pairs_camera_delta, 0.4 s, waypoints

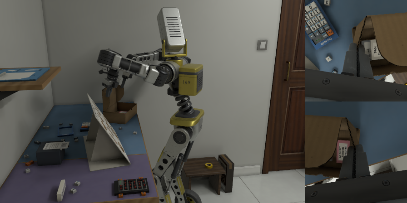R -220 -112 2059, -34 90 28, -1 -30 96, 2. L -289 -43 1835, -28 85 45, 56 -24 79, 2. Base. Camera 685, -1 -96 -29

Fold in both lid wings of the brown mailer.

R: position x=-5 y=+6 z=-22 rotation rx=-0.3 ry=+25.8 rz=+7.7 grip=-2 | L: position x=+9 y=-7 z=+21 rotation rx=-0.3 ry=-25.7 rz=-8.2 grip=-2 | base forward=+0 left=+0 turn_left=+0.0
